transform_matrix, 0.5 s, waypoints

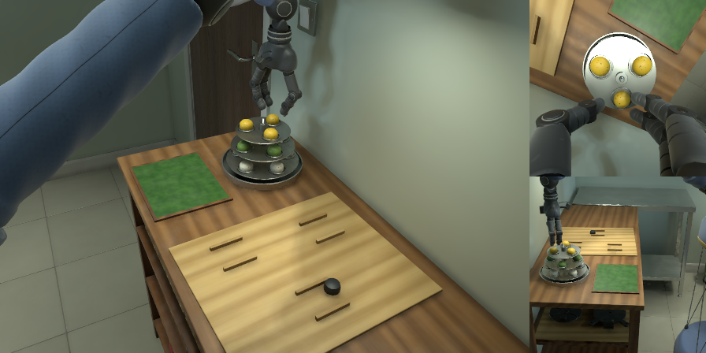R 996 -26 189, 1 3 -100, -5 100 3, 41, tips 0 -33 176, 15 31 178, -15 31 178. Base. Camera 161 -738 710, 62 54 -57, 68 -73 3
matrix: -0.999 -0.053 0.008 0.996 -0.053 0.998 0.029 -0.026 -0.010 0.028 -1.000 0.189; gripper: 0.041; thumb: 0.000 -0.033 0.176; index: 0.015 0.031 0.178; middle: -0.015 0.031 0.178
base: 0.000 0.000 0.000

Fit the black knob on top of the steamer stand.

matrix: -0.919 -0.394 -0.003 0.935 -0.394 0.919 0.027 -0.117 -0.007 0.026 -1.000 0.201; gripper: 0.047; thumb: 0.000 -0.035 0.176; index: 0.015 0.034 0.178; middle: -0.015 0.034 0.178
base: 0.000 0.000 0.001
